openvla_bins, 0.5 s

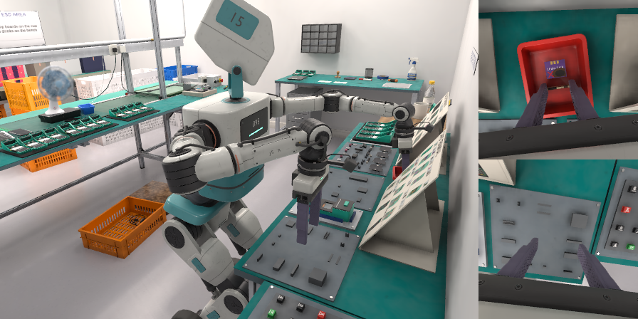R 178 180 855, 3 92 39, -51 35 -79, 80. L 664 64 1320, 19 93 31, -40 36 -84, 43. Base. Camera 1361, -3 -92 -39

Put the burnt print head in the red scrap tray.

128 128 128 128 128 128 159 128 128 128 128 128 128 108 128 128 128
